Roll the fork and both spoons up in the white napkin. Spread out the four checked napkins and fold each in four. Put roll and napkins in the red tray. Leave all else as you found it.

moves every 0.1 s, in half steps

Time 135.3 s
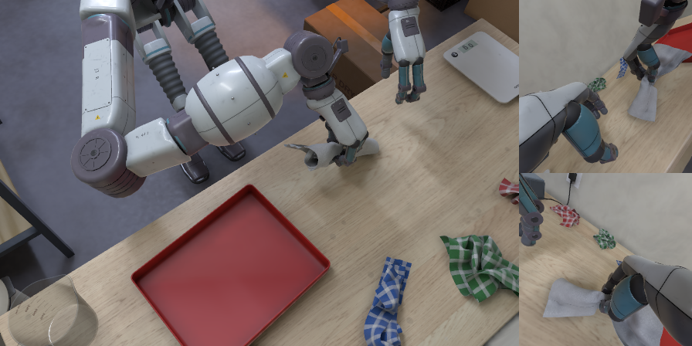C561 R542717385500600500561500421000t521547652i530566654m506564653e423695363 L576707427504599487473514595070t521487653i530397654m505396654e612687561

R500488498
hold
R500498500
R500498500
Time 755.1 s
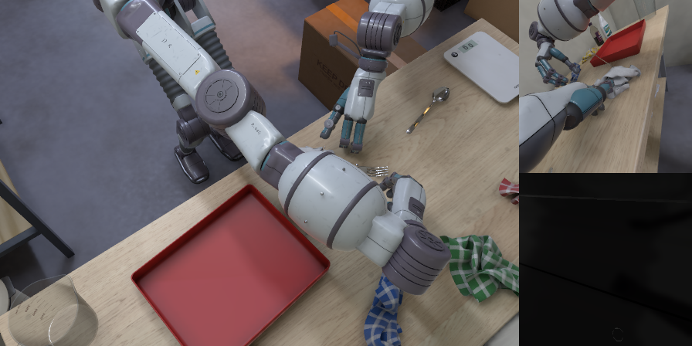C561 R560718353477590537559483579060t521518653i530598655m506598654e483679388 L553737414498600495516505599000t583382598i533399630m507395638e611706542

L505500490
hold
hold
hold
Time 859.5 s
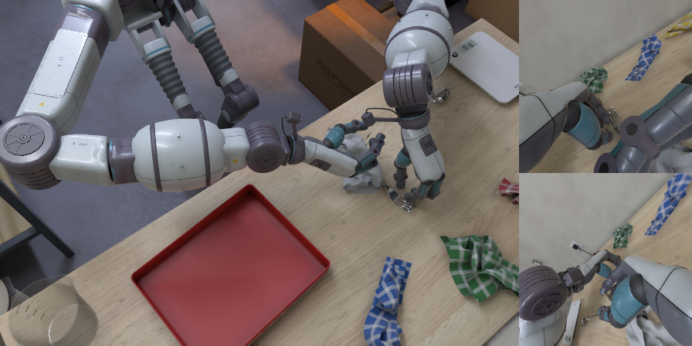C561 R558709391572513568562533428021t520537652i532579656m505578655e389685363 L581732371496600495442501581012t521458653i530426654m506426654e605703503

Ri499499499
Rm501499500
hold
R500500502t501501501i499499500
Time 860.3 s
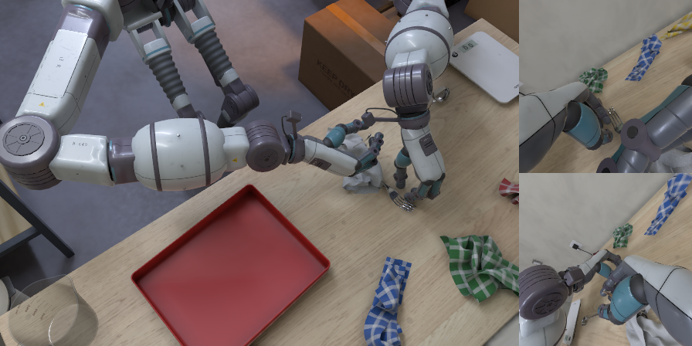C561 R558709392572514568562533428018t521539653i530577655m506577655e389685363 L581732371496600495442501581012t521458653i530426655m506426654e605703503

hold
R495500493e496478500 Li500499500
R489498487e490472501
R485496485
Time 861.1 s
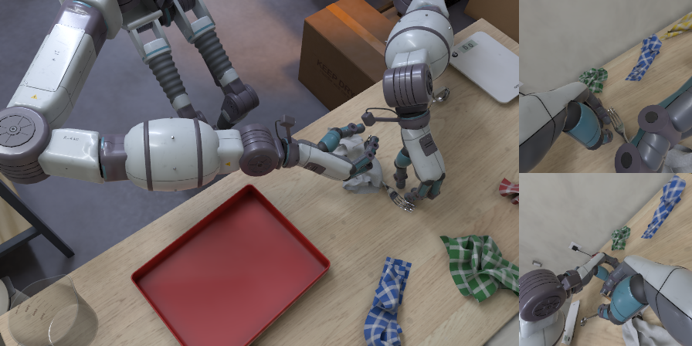C561 R555708389572514568562533428018t521539653i530577655m506577655e387679363 L581732371496600495442501581011t521458653i530426654m506426654e604703503

hold
hold
hold
Rt500501500i500497500m500498500
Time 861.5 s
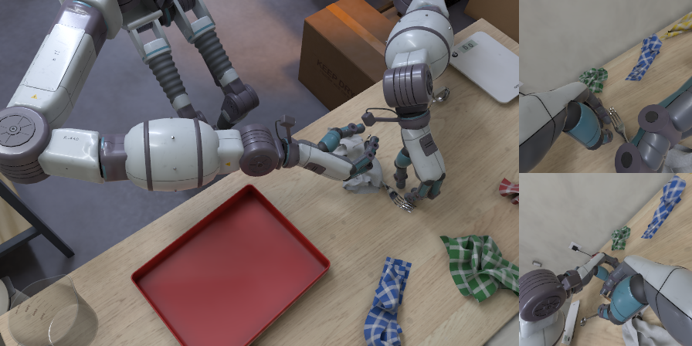C561 R555708389572514568562533428018t521539653i530577655m506577655e387679363 L581732371496600495442501581012t521458653i530426654m506426654e604703503

Rt500504500i500494500m500495500
Rt500505500i500493500m500494500
Rt500505500i500495499m500497499
Rt500505500i500499499m500500499 Li499498501
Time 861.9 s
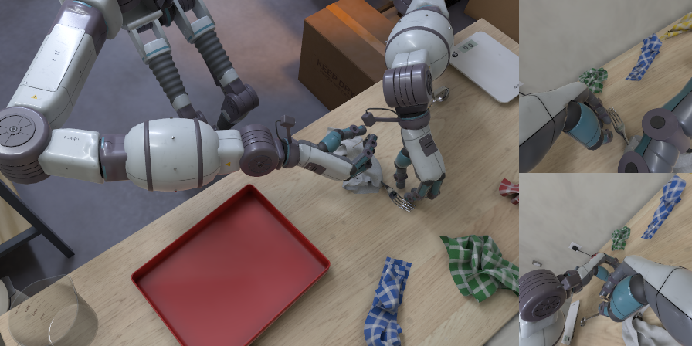C561 R555708388572514568562533428007t521544653i530570655m506572655e387679363 L581732371496600495442501581011t521458653i530426654m506426654e604703503

Rt500505500
Rt500505500
Rt500505500
Rt501505498i500496499m500498499
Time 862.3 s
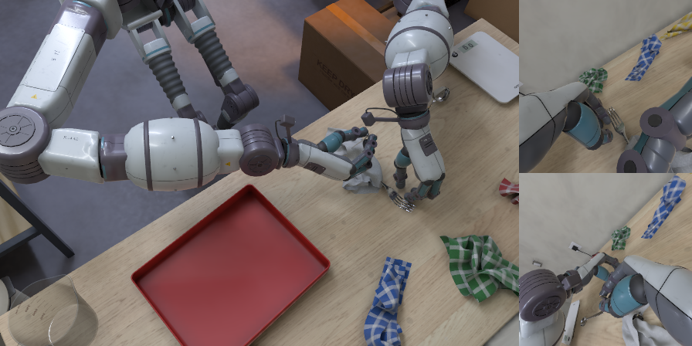C561 R555708389572514568562533428002t521550653i530571654m506573654e387679363 L581732371496600495442501581011t521458653i529426655m506426654e604703503

Rt500501500i499500500m500500501
Rt500501500i500497500m500497500
Ri500501501m500496501 Li501498501
Ri500501500m500495500
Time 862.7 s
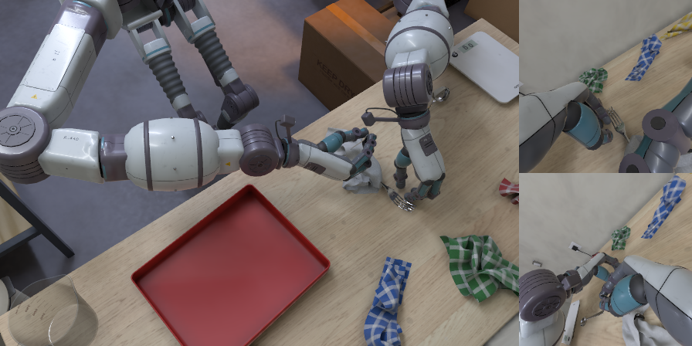C561 R555708389572514568562533428000t522552653i530570655m506570655e387679363 L581732371496600495442501581011t521458653i530426655m506426654e604703503

Rm500498500
Rt501512496i500491497m500497498 Li500498500
Rt503524490i499483494m500493496
Rt504531485i499478491m501490495
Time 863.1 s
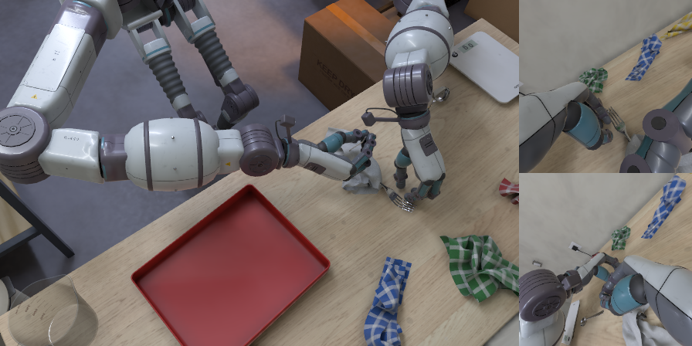C561 R555708389572514568562533428000t521556652i530568654m506566653e387679363 L581732371496600495442501581012t521458653i530426655m506426654e605703503

hold
Rm501494497
hold
hold
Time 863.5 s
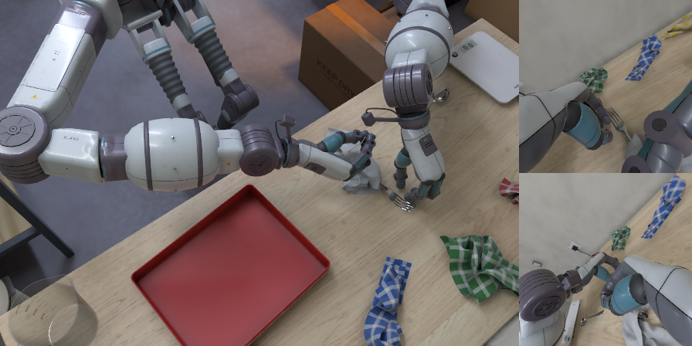C561 R555708389572514568562533428000t520557651i528568654m506565652e387679363 L581732371496600495442501581012t521458653i530425655m506426654e604703503

Li500499500
Rt505527486
Rt504522489i501483493m499496498
Rt503515493i502488495m499499499
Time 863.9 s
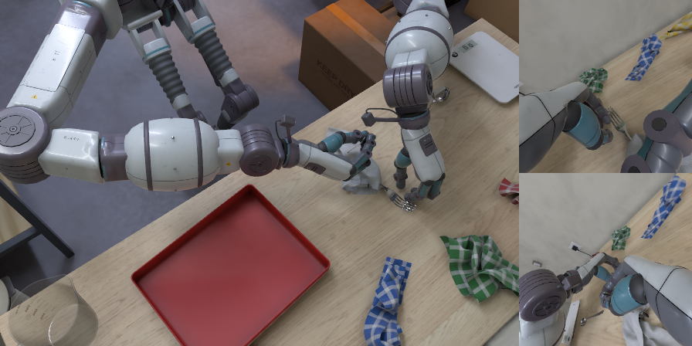C561 R555708389572514568562533428000t520557651i529568654m506565652e387679363 L581732371496600495442501581012t521458653i530425654m506426654e604703503

Rt502507496i502493497m499501500 Li500500501
Rt501500499i500498500m500504502
Rt500495500i500501501m500504502
hold
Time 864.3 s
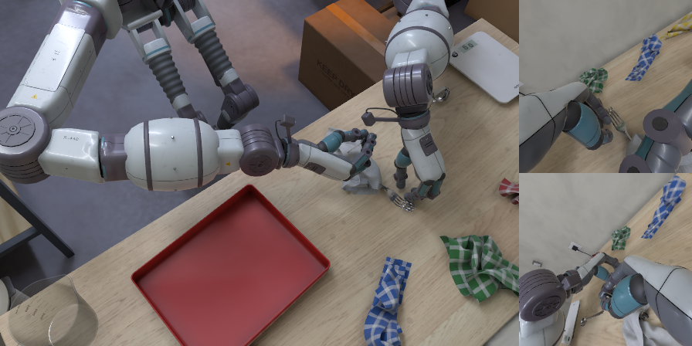C561 R555708389572514568562533428000t521553651i531569655m505568654e387679363 L581732371496600495442501581011t521458653i530426655m506426654e604703503

Rt500498500
Rt501511496i499493497m500497498
Rt503524491i499484493m501492496
Rt504529487i499481491m501491495
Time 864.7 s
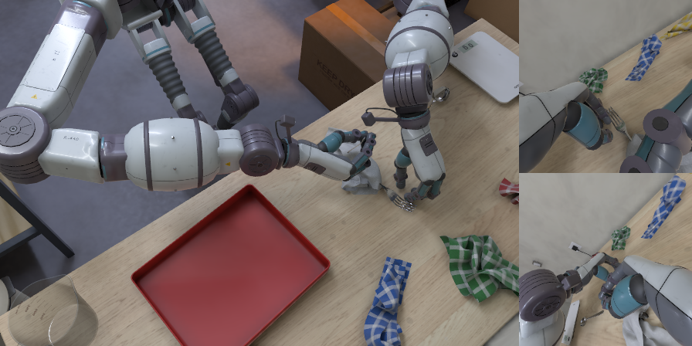C561 R555708389572514568562533428000t520558650i532567654m506566653e387679363 L581732371496600495442501581011t521458653i530426655m506426654e604703503

Rt503519492i499486494m501495498
Rt502510495i497492496m500498499 Li499499500
Rt501501499i496499499m500499500
Rt501495501i498502501m500502501
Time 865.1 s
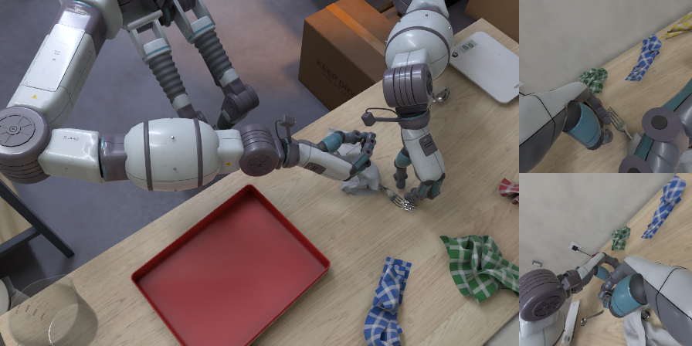C561 R555708389572514568562533428000t519559649i532567654m505567653e387679363 L581732371496600495442501581011t521458653i529426655m506426654e604703503

Rt501492502i500504502m500503502
Rt501493502
Li501498500
Rt501510497i499492497m500496498
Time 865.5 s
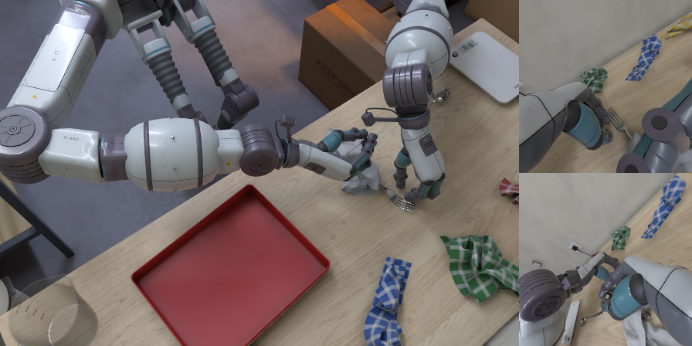C561 R555708389572514568562533428000t520552651i532570655m505570655e387679363 L581732371496600495442501581011t521458653i530426654m506426654e604703503

Rt503523491i498484493m501492496
Rt504528487i498481491m501490495
Rt503518492i499487494m500494497
Rt502510496i498492497m500497499
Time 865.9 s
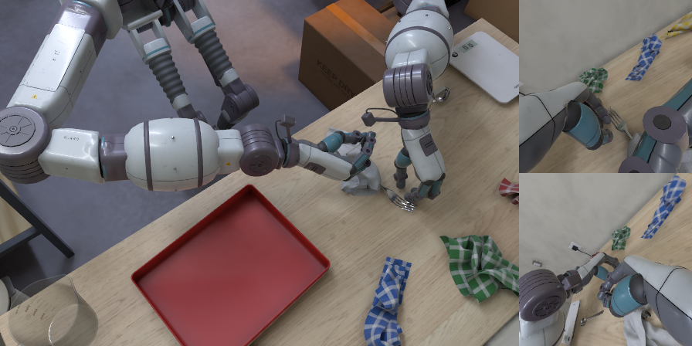C561 R555708389572514568562533428000t520560649i534565653m505567653e387679363 L581732371496600496442501581012t521458653i530426654m506426654e604703503

Rt501502499i497498500m500499500
Rt500495501i498503501m500502501 Li500499501
Rt500492502i499503501m500503501
Ri500503501
